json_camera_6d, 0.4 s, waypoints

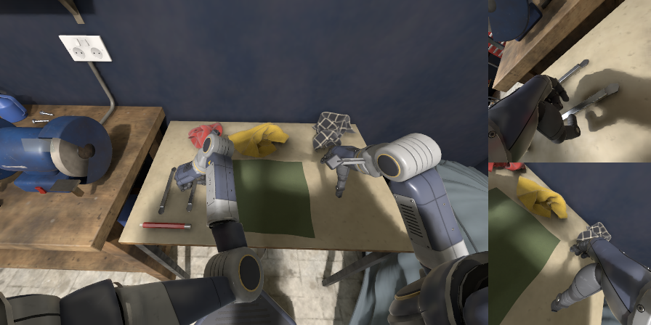R 254 39 563, 0 64 77, -5 -76 64, 96, tips 15 -12 123, 21 106 124, 4 106 125, -13 107 122, -28 104 102. L -183 79 698, 0 64 77, 100 4 -4, 15, tips 17 -26 107, 17 -68 107, 6 -44 75, -10 -40 66, -22 -39 60. Base. Head -3 50. Camera 1401, 0 -64 -77
{"right": {"position": [0.254, 0.039, 0.563], "rotation": [-0.999, 0.041, -0.036, -0.054, -0.764, 0.643], "gripper": 0.096, "thumb": [0.015, -0.012, 0.123], "index": [0.021, 0.106, 0.124], "middle": [0.004, 0.106, 0.125], "ring": [-0.013, 0.107, 0.122], "little": [-0.028, 0.104, 0.102]}, "left": {"position": [-0.183, 0.079, 0.698], "rotation": [0.053, -0.766, 0.641, 0.999, 0.040, -0.035], "gripper": 0.015, "thumb": [0.017, -0.026, 0.107], "index": [0.017, -0.068, 0.107], "middle": [0.006, -0.044, 0.075], "ring": [-0.010, -0.040, 0.066], "little": [-0.022, -0.039, 0.060]}, "base": [0.000, 0.000, 0.000], "head": [-0.054, 0.872]}

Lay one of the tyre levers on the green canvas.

{"right": {"position": [0.254, 0.039, 0.563], "rotation": [-0.999, 0.041, -0.036, -0.054, -0.764, 0.643], "gripper": 0.096, "thumb": [0.015, -0.012, 0.123], "index": [0.021, 0.106, 0.124], "middle": [0.004, 0.106, 0.125], "ring": [-0.013, 0.107, 0.122], "little": [-0.028, 0.104, 0.102]}, "left": {"position": [-0.182, 0.094, 0.714], "rotation": [0.053, -0.766, 0.641, 0.999, 0.039, -0.036], "gripper": 0.016, "thumb": [0.017, -0.025, 0.107], "index": [0.017, -0.068, 0.108], "middle": [0.006, -0.044, 0.075], "ring": [-0.010, -0.040, 0.067], "little": [-0.022, -0.039, 0.060]}, "base": [0.000, 0.000, 0.000], "head": [-0.055, 0.871]}
